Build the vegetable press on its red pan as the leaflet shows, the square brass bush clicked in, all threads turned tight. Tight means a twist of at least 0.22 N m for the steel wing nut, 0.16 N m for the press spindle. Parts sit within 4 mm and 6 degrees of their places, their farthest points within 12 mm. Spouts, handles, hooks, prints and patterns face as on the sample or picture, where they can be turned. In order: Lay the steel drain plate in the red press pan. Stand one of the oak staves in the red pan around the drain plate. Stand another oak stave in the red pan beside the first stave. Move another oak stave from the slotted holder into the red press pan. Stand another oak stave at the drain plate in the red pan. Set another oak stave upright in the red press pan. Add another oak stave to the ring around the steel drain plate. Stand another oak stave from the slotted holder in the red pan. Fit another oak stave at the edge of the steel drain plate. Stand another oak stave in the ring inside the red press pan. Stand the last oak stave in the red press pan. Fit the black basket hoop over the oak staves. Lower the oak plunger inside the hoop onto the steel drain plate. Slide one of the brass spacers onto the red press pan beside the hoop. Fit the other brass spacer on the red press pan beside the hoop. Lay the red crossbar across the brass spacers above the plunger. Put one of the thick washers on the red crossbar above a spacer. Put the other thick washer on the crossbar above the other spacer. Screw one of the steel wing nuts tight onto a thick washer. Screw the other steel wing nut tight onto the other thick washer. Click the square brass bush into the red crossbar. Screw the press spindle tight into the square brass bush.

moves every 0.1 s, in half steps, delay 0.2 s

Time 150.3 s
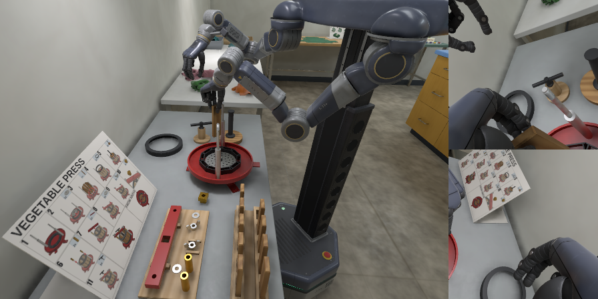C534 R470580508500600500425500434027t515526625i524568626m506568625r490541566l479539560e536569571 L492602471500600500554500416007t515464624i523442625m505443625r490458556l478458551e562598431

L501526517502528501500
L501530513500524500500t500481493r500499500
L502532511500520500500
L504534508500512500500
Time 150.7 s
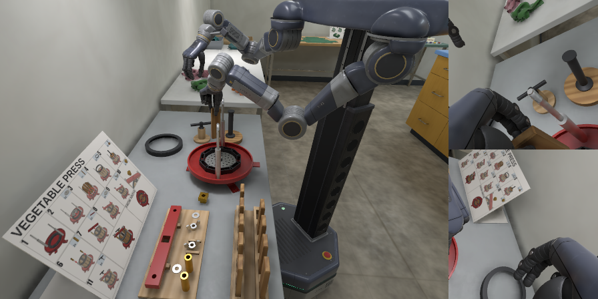C534 R470580508500600500425500434027t515526625i524568626m506568625r490541566l479539560e536569571 L491607476500600500533500406007t515464624i523442625m505443625r490458556l478458551e559596431

L505534503500506500500
L504526501502504501500
L503516499
hold
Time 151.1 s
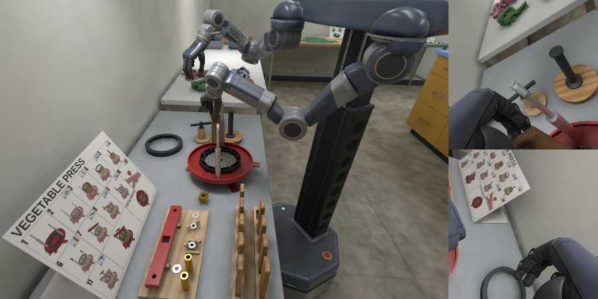C534 R470580508500600500425500434027t515526625i524568626m506568625r490541566l479539560e536569571 L491615477501600500525500403007t514464624i523442625m505443625r490457556l478458551e560596431

L503502499
hold
hold
hold
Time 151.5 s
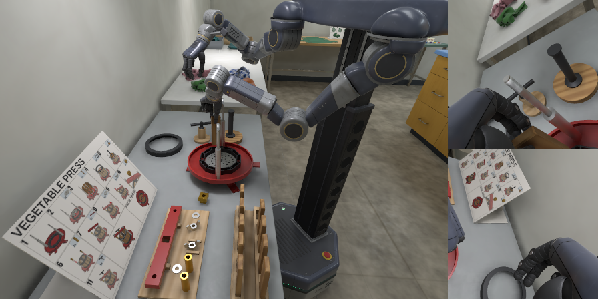C534 R470580508500600500425500434027t515526625i524568626m506568625r490541566l479539560e536569571 L491616477500600501524501403007t514464624i523442625m505443625r490457556l478458551e561597430

hold
L504498498
L504496498
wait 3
L503500499500502500500
L503504499501504498500
L504510498501504498500
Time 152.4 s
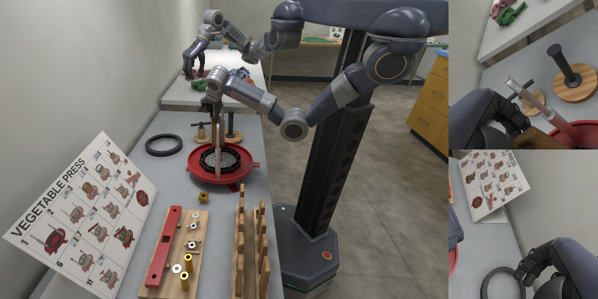C534 R470580508500600500425500434027t515526625i524568626m506568625r490541566l479539560e536569571 L492616477500600501524501403007t514464624i523442625m505443625r490457556l478458551e561597430

L504516498
L503520499
L503520499
L503518499
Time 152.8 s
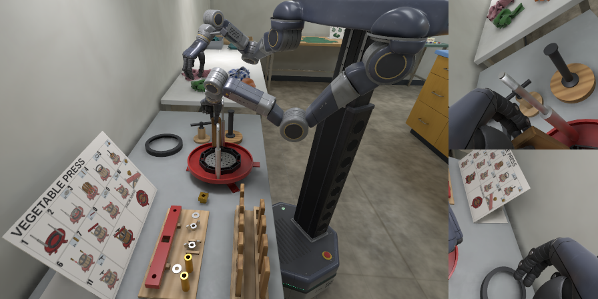C534 R470580508500600500425500434027t515526625i524568626m506568625r490541566l479539560e536569571 L492619477501600501522501402007t514464624i523442625m505443625r490457556l478458551e561597430

L503520499
L503520499
L503518499
L503510499
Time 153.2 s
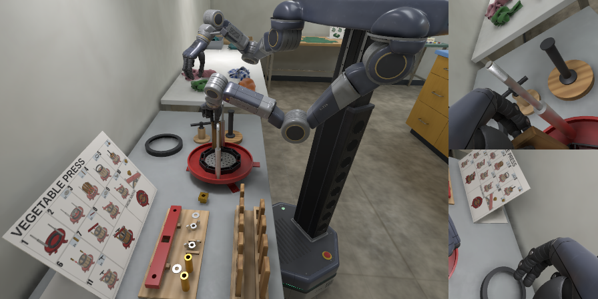C534 R470580508500600500425500434027t515526625i524568626m506568625r490541566l479539560e536569571 L492623477501600501522501402007t514464624i523442625m505443625r490457556l478458551e562599429

hold
hold
Lt501486495i499508498m500508497
L503496499t500495499i500503499m500503499
L503494499t500501500i500499500m500499500
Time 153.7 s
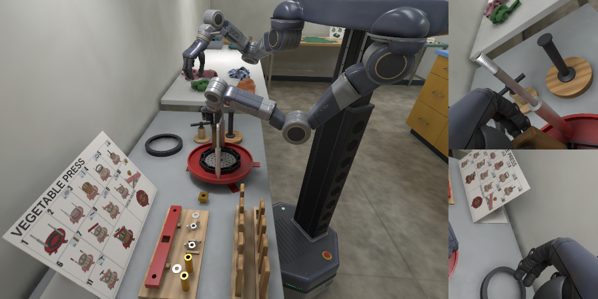C534 R470580508500600500425500434027t515526625i524568626m506568625r490541566l479539560e536569571 L492626477501600501522501402007t514464624i523442625m505443625r490457556l478458551e563599429

Lt500502500i500498500m500498500
L503496499t500503500i500496500m500497500
L503492499t500504500i500496500m500496500
L503478499t501505500i500495500m500494500r500500503l500501504
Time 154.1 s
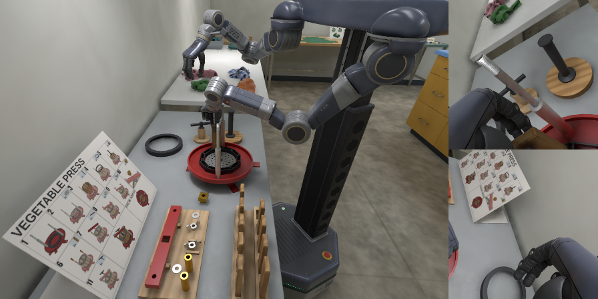C534 R470580508500600500425500434027t515526625i524568626m506568625r490541566l479539560e536569571 L492626477501600501522501402011t514466625i523441625m505441626r490457556l478458551e563599429

L504464498r500501504l500501503
L507460490499498502500m501497500r500502507l501502506
L510462481498494503500i500499500l500501503
L520468466495486504500r500500503e516512498
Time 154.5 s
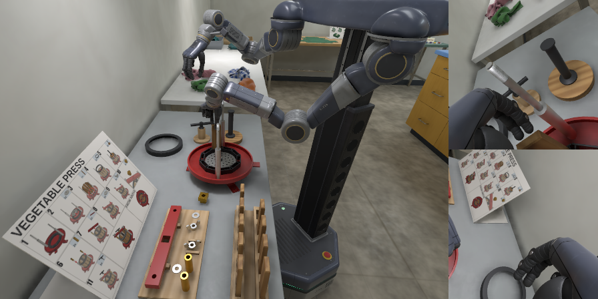C534 R470580508500600500425500434027t515526625i524568626m506568625r490541566l479539560e536569571 L492621477501600501522501402021t515471624i523436625m505435626r490458559l478459553e562598430

L530476448492478504500r500500502l500500502
L539480430491472506500r500500502
L545482417490468508500
L552488414489466509500l501500502
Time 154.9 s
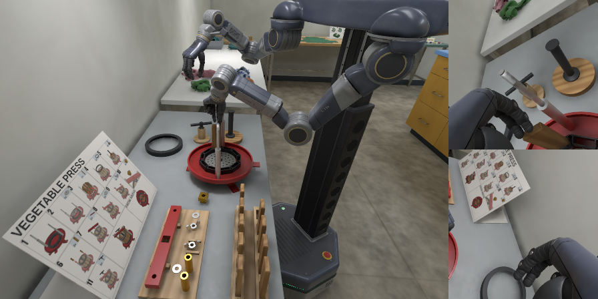C534 R470580508500600500425500434027t515526625i524568626m506568625r490541566l479539560e536569571 L495614470498600498532498405022t515472624i523435625m506434626r490459563l478460557e565601428

L554492414487466508500r500501501
L559498414487466508500
L562504416487466508500
L570514419487468508500
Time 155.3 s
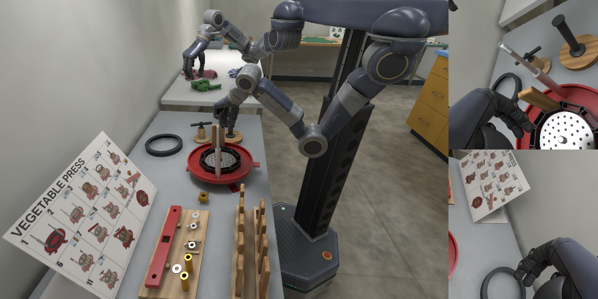C534 R470580508500600500425500434027t515526625i524568626m506568625r490541566l479539560e536569571 L505612451493599489555495416022t515472624i523435625m506434626r490459565l479461559e577609422

L576524425488470507500
L576534428490472508500
L572540428490472508500
L555536417490472508500
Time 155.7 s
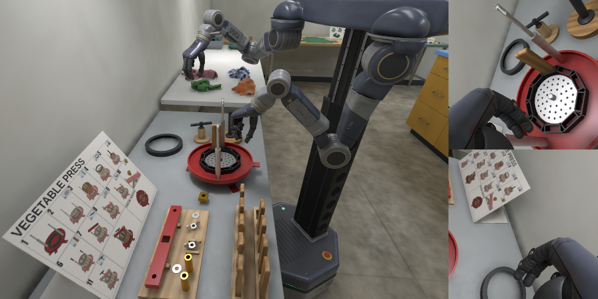C534 R470580508500600500425500434027t515526625i524568626m506568625r490541566l479539560e536569571 L520614434490597479574493433022t515472624i523435625m506434626r490460566l479461559e596615416

L536530406488470507500
L518520400488468507500
L507512399490468508500
L501506405490470508500
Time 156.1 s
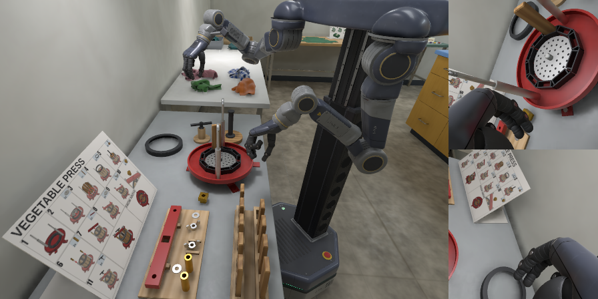C534 R470580508500600500425500434027t515526625i524568626m506568625r490541566l479539560e536569571 L531622415490595469587493451022t515472624i523435625m506434626r490460566l479461559e620615410

L498504412490472508500
L497502421490476508500
L497504431491480506500
L496504440494482506500
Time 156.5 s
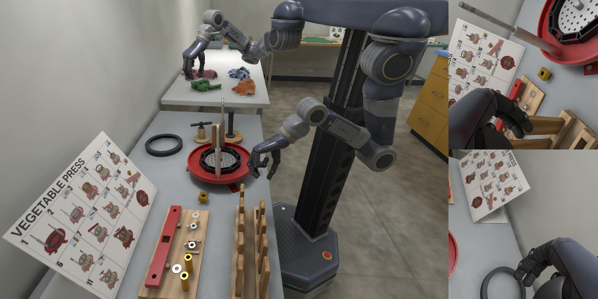C534 R470580508500600500425500434027t515526625i524568626m506568625r490541566l479539560e536569571 L532624394493592461596496472022t515472624i523435625m506434626r490460566l479461559e625614412

L496504447494484506500
L497504457495488504500
L498506467496490502500
L500506478496492502500
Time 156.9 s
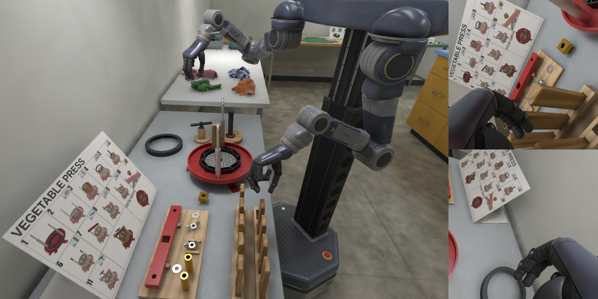C534 R470580508500600500425500434027t515526625i524568626m506568625r490541566l479539560e536569571 L530624380495589455599499486022t515472624i523435625m506434626r490460566l479461559e624614413

L502508487
L502506494
hold
hold
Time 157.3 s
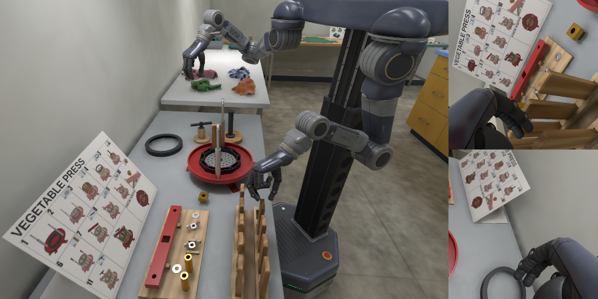C534 R470580508500600500425500434027t515526625i524568626m506568625r490541566l479539560e536569571 L530626375497588453600500492022t515472624i523435625m506434626r490460566l479461559e623614414

hold
hold
hold
L502500501
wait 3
L503516499
L503534499e523496491
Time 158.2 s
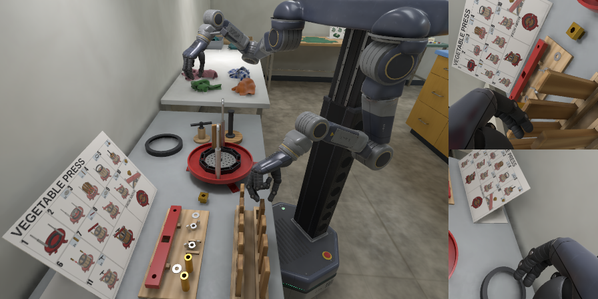C534 R470580508500600500425500434027t515526625i524568626m506568625r490541566l479539560e536569571 L530626375496588453600500492022t515472624i523435625m506434626r490460566l479461559e623614414

L503540499
L503534499t500496500i500504500m500505499
L501522498t500495500i500505500m500506499
Lt500495500i500505500m500506500
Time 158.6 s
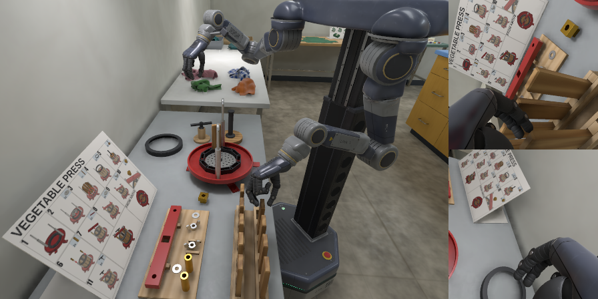C534 R470580508500600500425500434027t515526625i524568626m506568625r490541566l479539560e536569571 L530632375497588453600499492022t515472624i523435625m506434626r490460566l479461559e627613413

L503502499t500495500i500505500m500505500
L503502499t500496500i500505500m500505500
Lt500495500i500505500m500506500
L503502499t501496499i500502499m500502499
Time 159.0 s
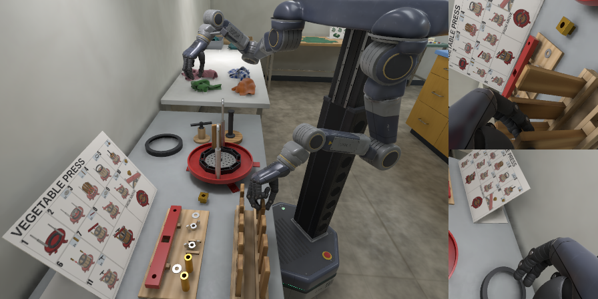C534 R470580508500600500425500434027t515526625i524568626m506568625r490541566l479539560e536569571 L530635375497588453600500492011t515467624i523440626m506441626r490460566l479461559e628613412

Lt501488496i499504498m499504498r500499498l500500498
L503496499t502480492i499507496m499507495r500500497
L501480498t502479492i498509497m499509496l501500497
L501466498i498511496m500510495r500500497
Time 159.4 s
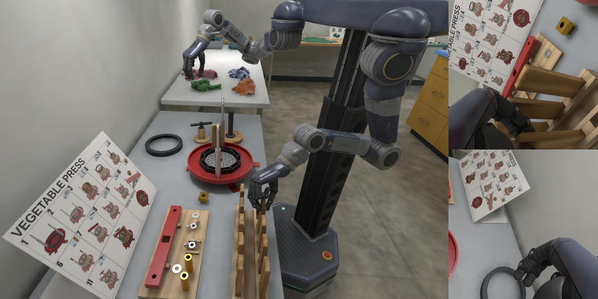C534 R470580508500600500425500434027t515526625i524568626m506568625r490541566l479539560e536569571 L530636375496588453600500492008t515466625i524442625m506443626r490460566l479461559e628613412

L503462499r500500497l501499498
L504464501l500500498
L508474510502504501500r500500497l500500498
L513482520502512501500
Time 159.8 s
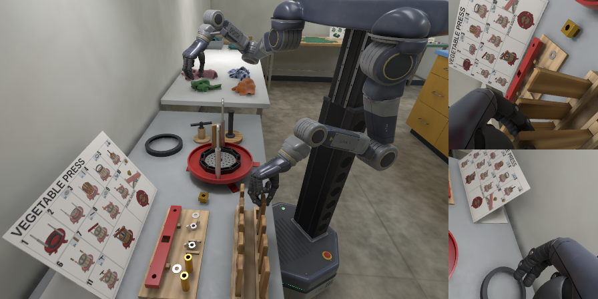C534 R470580508500600500425500434027t515526625i524568626m506568625r490541566l479539560e536569571 L530630375496588453600500492007t515464624i523442625m507443625r490460562l479460556e626614413

L516482537500520500500r500499497l500499498
L520478554500526500500
L518476571500532500500
L513476585500534500500r500499498l500499498
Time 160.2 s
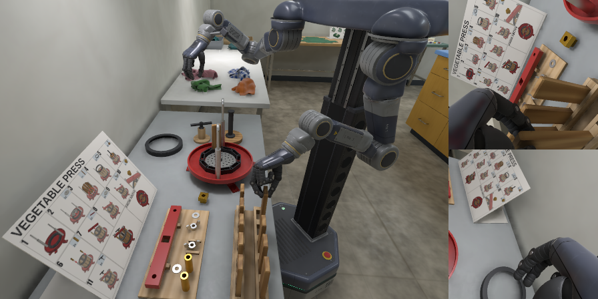C534 R470580508500600500425500434027t515526625i524568626m506568625r490541566l479539560e536569571 L531625380492588454599500484007t515464624i523442625m507443625r490460559l479460554e628613413

L508476594500536500500
L503476598500536500500
L499476600501534498500r499499499
L496478600503534499500
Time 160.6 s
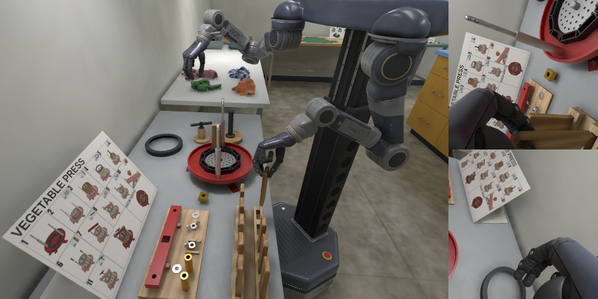C534 R470580508500600500425500434027t515526625i524568626m506568625r490541566l479539560e536569571 L533620398481588457591500459007t515464624i523442625m507443625r490459557l478459552e633611409

L493480601502536501500
L491480602500536500500
L487480599500536500500
L487482597502536501500
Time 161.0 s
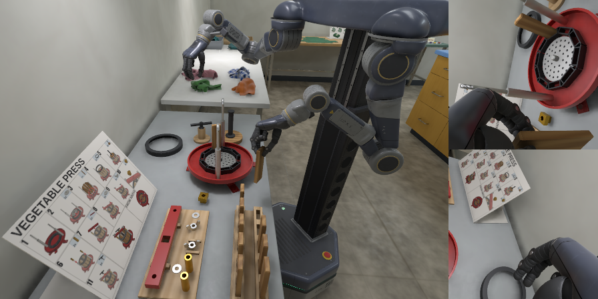C534 R470580508500600500425500434027t515526625i524568626m506568625r490541566l479539560e536569571 L532615420470588464577500437007t515464624i523442625m507443625r490458556l478458551e627613407

L484486593503536499500
L483486587501536498500
L482488582500536500500
L481490576502536501500
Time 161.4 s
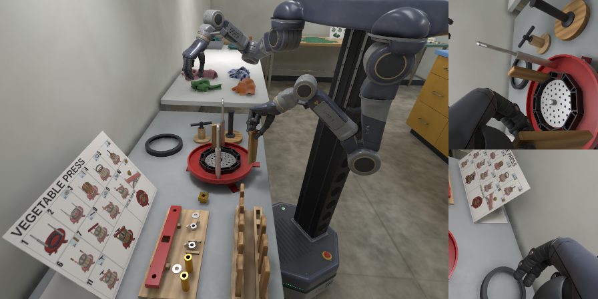C534 R470580508500600500425500434027t515526625i524568626m506568625r490541566l479539560e536569571 L528612442462588473558500418007t515464624i523442625m507443625r490458556l478458551e613616410

L478492567502538501500
L476494558502538501500
L477498549502536501500
L476500544500536500500
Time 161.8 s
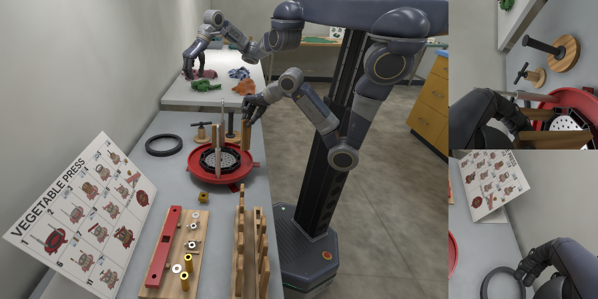C534 R470580508500600500425500434027t515526625i524568626m506568625r490541566l479539560e536569571 L523610459456588484533500406007t515464624i523442625m507443625r490458556l478458551e599615415

L474502536500536500500e459488523
L473504530502536501500
L474506526503536499500
L472506517500534500500
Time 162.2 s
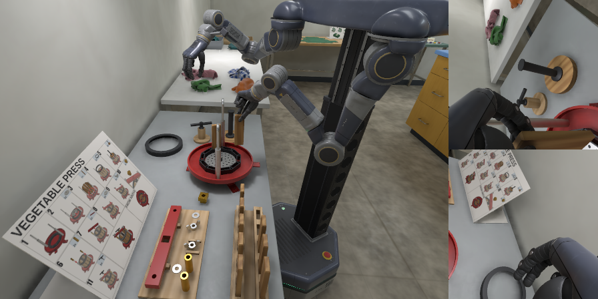C534 R470580508500600500425500434027t515526625i524568626m506568625r490541566l479539560e536569571 L516610470453588496506499400007t515464624i523443625m507443625r490458556l478458551e590613420

L475506512502532501500
L477508509502528501500
L482508505500524500500
L484506502500520500500
